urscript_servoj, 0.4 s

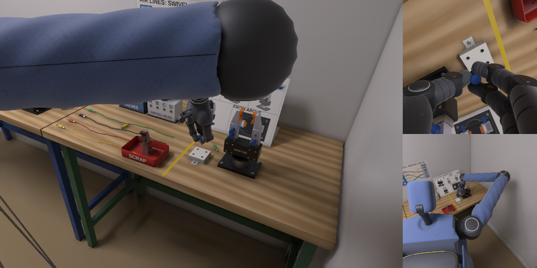R joints 101 41 -111 109 -61 -5 70, 787 -157 127, 22 16 -96, 3 98 17, 0, tips 0 -8 176, 15 12 178, -15 8 178. Torso joints 792. Base. Camera 280 -813 673, 51 67 -54, 81 -58 5
servoj([1.7609, 0.7122, -1.9363, 1.9084, -1.0600, -0.0916, 1.2194])
rq_move(255)
set_thumb([0.000, -0.008, 0.176])
set_index([0.015, 0.012, 0.178])
set_middle([-0.015, 0.008, 0.178])
set_torso([0.792])
set_base([0.000, 0.000, 0.0000])

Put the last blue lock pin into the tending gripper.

servoj([1.6936, 0.9663, -1.9049, 2.0568, -0.7950, -0.2927, 1.0310])
set_thumb([0.000, -0.001, 0.173])
set_index([0.015, 0.006, 0.176])
set_middle([-0.015, 0.003, 0.176])
set_base([0.000, 0.000, 0.0004])
